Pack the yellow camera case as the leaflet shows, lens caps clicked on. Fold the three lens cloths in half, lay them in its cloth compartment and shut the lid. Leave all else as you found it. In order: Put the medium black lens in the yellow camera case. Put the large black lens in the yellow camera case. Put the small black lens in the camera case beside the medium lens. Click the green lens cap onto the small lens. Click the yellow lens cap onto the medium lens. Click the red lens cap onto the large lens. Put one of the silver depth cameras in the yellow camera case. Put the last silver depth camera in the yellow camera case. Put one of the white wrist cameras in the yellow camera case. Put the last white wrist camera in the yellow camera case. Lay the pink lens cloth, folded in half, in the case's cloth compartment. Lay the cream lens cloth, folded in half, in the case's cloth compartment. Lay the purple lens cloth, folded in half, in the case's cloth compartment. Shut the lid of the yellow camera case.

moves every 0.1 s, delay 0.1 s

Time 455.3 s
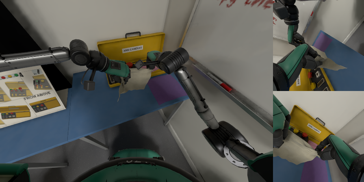C552 R516577347493594533482466593000t509550620i520552626m504562626r488550622l473552609e578589267 L483581327500595530401504487000t514462625i521450626m504451626r487453622l475449610e387528272 E500546

R490504481502500500500 L483495484494504502500
R489504481502500500500 L483495484494504502500e491496486
R490504482502500500500 L484495485495504501500
R494502489 L490497490
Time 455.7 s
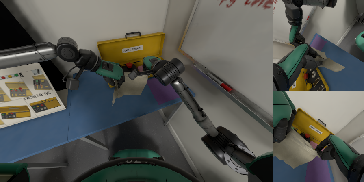C552 R510578339492593537482463591000t509550620i520552626m504562626r488550622l473552609e577592261 L476579319499598522400500495000t514462625i521450626m504451626r487453622l475448610e382527265 E500546

L495500496
hold
hold
hold
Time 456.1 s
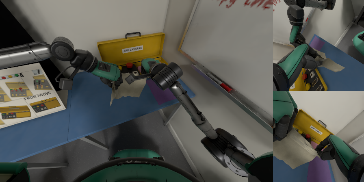C552 R509578337492593537482463591000t509550620i521552626m504562626r488550622l473552609e576593261 L475579318499598521400500495000t514462625i521450626m504451626r487453622l475448610e382528264 E500546

R502501500 L499500500500500500500
hold
L499500500500499500500
hold
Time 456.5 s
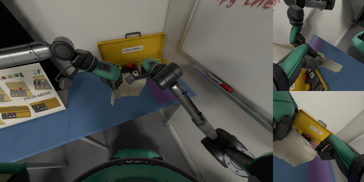C552 R510579337492593537482463591000t509550620i520552626m504562626r488550622l473552609e576593261 L475579318499598521400500496000t514462625i521450626m504451626r487453622l475448610e382528265 E500546

hold
hold
hold
hold
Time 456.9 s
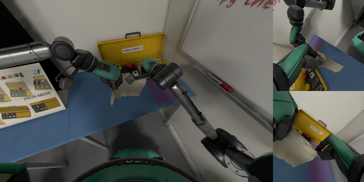C552 R510579337492593537482463591000t509550620i520552626m504562626r488550622l473552609e576593261 L475579318499598521400500496000t514462625i521450626m504451626r487453622l475448610e382528265 E500546

hold
hold
hold
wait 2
R503506499 L498509499501501500500
